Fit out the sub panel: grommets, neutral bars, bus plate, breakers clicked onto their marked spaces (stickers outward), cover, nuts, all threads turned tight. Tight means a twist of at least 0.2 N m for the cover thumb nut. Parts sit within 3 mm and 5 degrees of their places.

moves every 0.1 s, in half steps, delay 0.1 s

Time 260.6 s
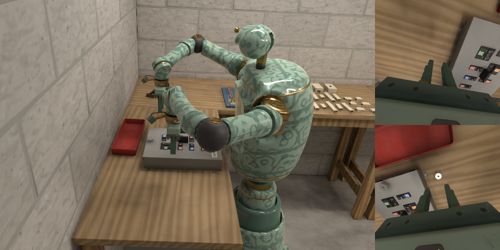C528 R476670602500600500502500600035e517599660 L494665506500600500500500600022e523607440

R500516500
R500506500
hold
hold
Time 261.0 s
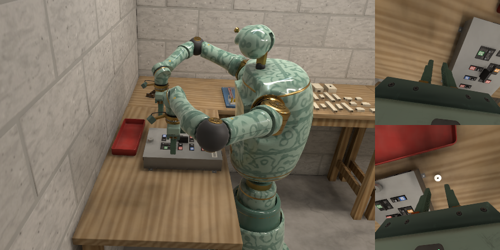C528 R476674603500600500500500600035e516601660 L494665506500600500500500600022e523607440

R501520502500500500510
R501544502
R501566502
R501578502
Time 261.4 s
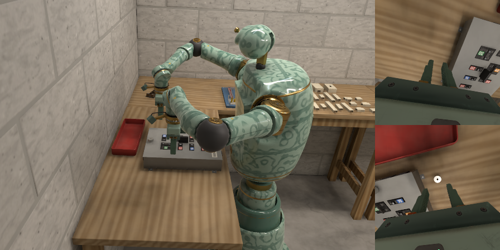C528 R476679603500600500500500600045e516604660 L494665506500600500500500600022e523607440

R501576502
R500566500
R500550500
R500536500
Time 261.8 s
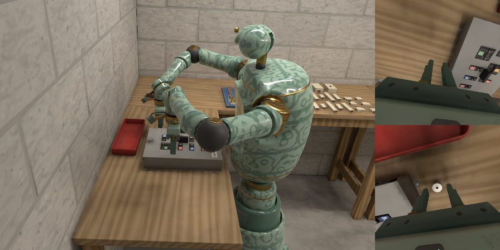C528 R476695603501600500500500600045e513612658 L494665506500600500500500600022e523607440

R503520500
hold
hold
R501482502
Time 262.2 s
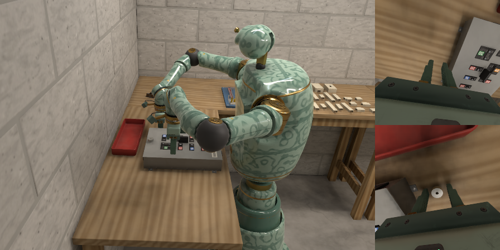C528 R476700603500600500500500600045e513615658 L494665506500600500500500600022e523607440

R501462502
R502438499
R502422499
R502418499
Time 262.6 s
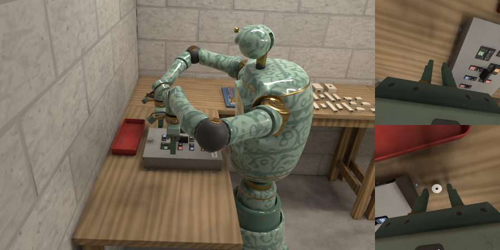C528 R476693603500600500500500600045e514611659 L494665506500600500500500600022e523607440

R502426499
R502440499
R502460499
R500478500
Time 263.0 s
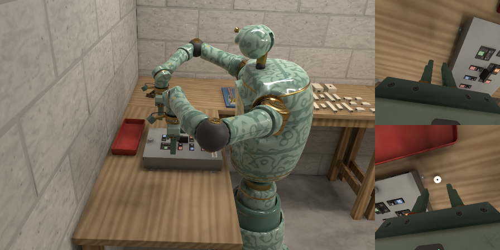C528 R476677603500600500500500600045e516603660 L494665506500600500500500600022e523607440

hold
hold
hold
R503520500
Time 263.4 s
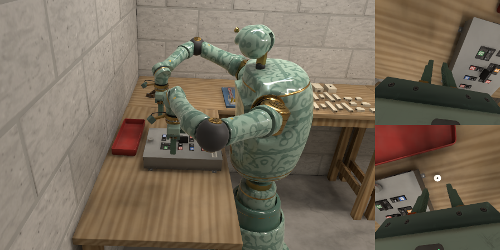C528 R476674603500600500500500600045e517601660 L494665506500600500500500600022e523607440

R503542500
R501564502
R498576501
R500572500
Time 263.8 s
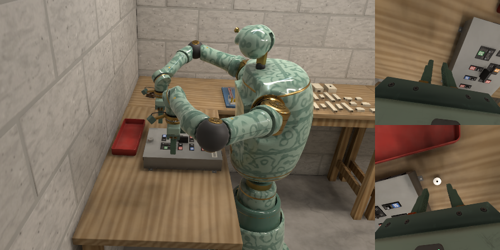C528 R476685603500600500500500600045e515606660 L494665506500600500500500600022e523607440

R501562502
R503550500
R500536500
R500518500
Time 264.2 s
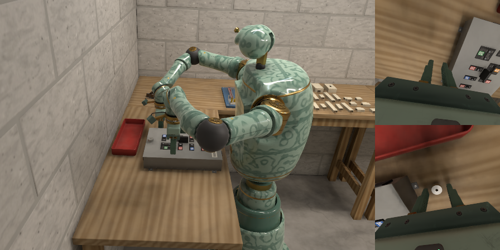C528 R476698603500600500500500600045e513614658 L494665506500600500500500600022e523607440

hold
hold
hold
R500498500500500500460
R500500500500500500460
